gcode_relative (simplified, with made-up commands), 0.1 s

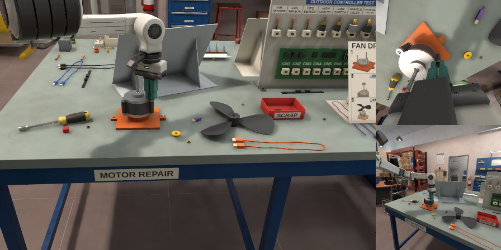R 794 -79 988, 0 0 -100, -29 -96 1, 9. Base. Camera -211 -298 1479, 86 8 -51, 11 -99 4

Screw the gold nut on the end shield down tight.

G91 G1 X0.0 Y0.1 Z-0.3 A-0.1 B-0.1 C-11.5 S0.0
